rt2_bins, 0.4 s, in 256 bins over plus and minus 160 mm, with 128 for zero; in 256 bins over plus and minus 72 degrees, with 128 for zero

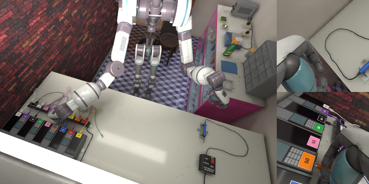R 770 -675 59, 13 -5 -99, -36 -93 0, 0, tips 24 46 133, 27 70 135, 9 55 79. L 621 483 201, 0 1 -100, -50 -87 -1, 3, tips 24 -41 133, 27 -75 135, 9 -55 93. Base. Camera 1072 -109 1102, -50 2 -86, -4 100 5

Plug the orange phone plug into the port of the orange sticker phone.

0 131 128 127 128 128 127 255 129 132 126 130 124 125 128 128 128 128 128 128 128 128 128 249 128 128 128 128 128 128 128 128 128 128 128 128
